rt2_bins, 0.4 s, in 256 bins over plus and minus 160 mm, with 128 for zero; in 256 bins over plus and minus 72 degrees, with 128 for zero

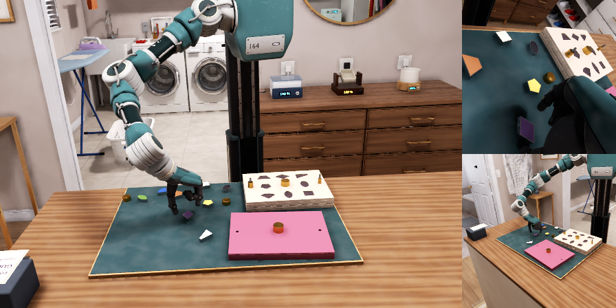R 426 -334 932, 0 0 -100, -36 93 0, 36, tips 16 12 124, 15 81 126, 6 43 74, -10 40 66, -22 39 60. Base. Camera 1405 -462 1495, -89 24 -39, 27 96 -4

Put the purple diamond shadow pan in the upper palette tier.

0 128 128 118 127 129 126 180 127 132 128 128 124 129 128 128 128 128 128 128 128 128 128 128 128 128
